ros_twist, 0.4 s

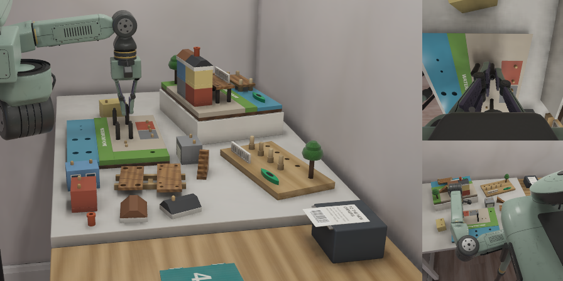R 488 374 74, 0 0 -100, 100 0 0, 9. Base. Camera 337 -1395 645, 21 91 -36, 98 -22 2

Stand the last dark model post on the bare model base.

twist: {linear: {x: 0.002, y: 0.000, z: -0.023}, angular: {x: 0.00, y: 0.00, z: 0.00}}
gripper: {position: 0.007}
cmd_vel: {linear: {x: 0.000, y: 0.000}, angular: {z: 0.000}}
